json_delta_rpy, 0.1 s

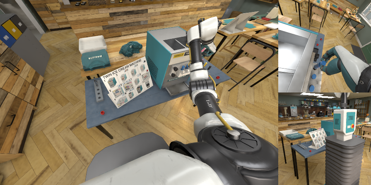R 493 -638 1085, 25 0 -97, -23 -97 -6, 12, tips 14 33 125, 24 59 126, 6 61 125, -10 43 56, -22 41 51. Base. Head -20 52. Camera 77 -31 1450, 56 -21 -80, -34 -94 1

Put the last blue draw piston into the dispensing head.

{"arm": {"position": {"x": -0.2, "y": 0.1, "z": -5.2}, "rotation": {"roll": -0.3, "pitch": -0.2, "yaw": 0.0}, "grip": 0.01}}
